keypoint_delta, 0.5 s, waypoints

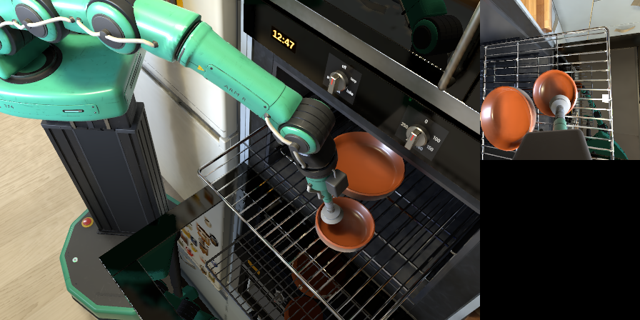R 185 737 420, 30 95 -1, -70 22 -68, 40. Camera 800, 0 80 60, 100 0 0

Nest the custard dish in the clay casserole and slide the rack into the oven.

R513549499501499498500499499
